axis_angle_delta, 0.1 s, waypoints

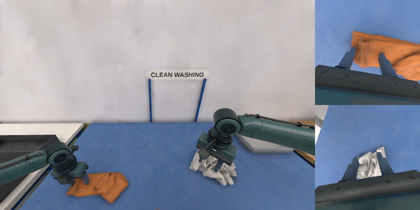R 359 -199 972, 0 0 -100, 64 77 0, 46. L 360 360 823, 0 0 -100, 5 -100 0, 57. Base. Head 0 30. Camera 120 0 1374, 87 0 -50, 0 -100 0

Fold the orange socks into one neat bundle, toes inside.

right position: 0.0 0.1 0.0
left position: 0.0 0.0 -0.4; rotation: -0.14 0.99 -0.08 0.5
base: 0.0 0.0 0.0
head: -0.1 0.2
